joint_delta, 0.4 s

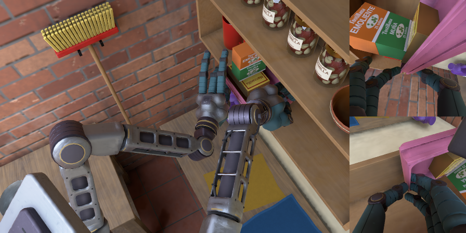R joints -36 44 11 62 -49 48 -21, 875 313 717, 69 26 -68, 2 92 38, 0, tips 0 -12 231, 37 7 232, 0 16 235, -37 1 230. L joints 22 9 21 122 48 -65 -34, 752 541 694, 69 71 -12, 13 -29 -95, 47, tips 0 41 231, 37 -125 232, 0 -34 233, -37 -124 232. Torso joints 30. Camera 338 -171 1798, 12 50 -85, 89 -44 -13

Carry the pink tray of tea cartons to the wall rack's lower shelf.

R502501496512496486507500t500513495i500491496m500477489r500500500 L501511498502491491518485t500476493i500500500m500531489
